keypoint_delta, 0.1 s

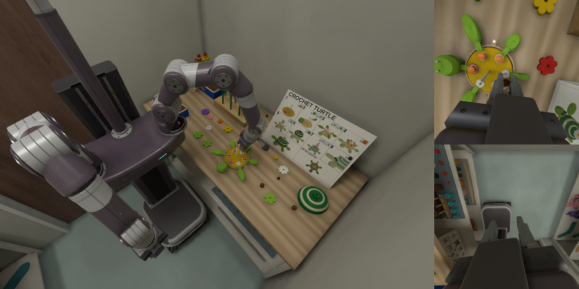R -239 754 130, 1 100 -1, -64 0 -77, 44. L 101 811 600, -17 96 21, 77 0 63, 17. Base. Camera 876, -4 79 61, 100 4 0

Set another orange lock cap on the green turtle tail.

R500500500 L498500502487500490513500510
